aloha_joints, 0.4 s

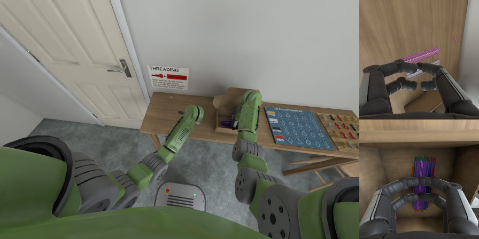R joints 13 25 21 53 137 124 -55, 595 -315 20, 0 0 -100, -100 1 0, 0, tips 18 -6 132, 18 5 132, -18 9 131, -18 -9 131. L joints -30 2 32 74 136 97 -12, 584 -18 54, 50 0 -86, 85 -18 50, 0, tips 0 0 147, 18 -11 108, -18 -11 109, -18 12 109. Torso joints 714. Base. Camera 104 8 748, 54 7 -84, 13 -99 0
[-0.517, 0.037, 0.553, 1.294, 2.373, 1.699, -0.201, 0.00, 0.000, 0.000, 0.147, 0.018, -0.011, 0.108, -0.018, -0.011, 0.109, -0.018, 0.012, 0.109, 0.223, 0.445, 0.360, 0.933, 2.389, 2.158, -0.963, 0.00, 0.018, -0.006, 0.132, 0.018, 0.005, 0.132, -0.018, 0.009, 0.131, -0.018, -0.009, 0.131, 0.714, 0.000, 0.000, 0.000]

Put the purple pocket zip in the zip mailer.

[-0.517, 0.037, 0.553, 1.294, 2.373, 1.699, -0.201, 0.00, 0.000, 0.000, 0.147, 0.018, -0.011, 0.108, -0.018, -0.012, 0.109, -0.018, 0.012, 0.109, 0.222, 0.442, 0.360, 0.936, 2.391, 2.156, -0.962, 0.08, 0.018, -0.014, 0.131, 0.018, 0.013, 0.131, -0.018, 0.014, 0.131, -0.018, -0.014, 0.131, 0.714, 0.000, 0.000, 0.000]
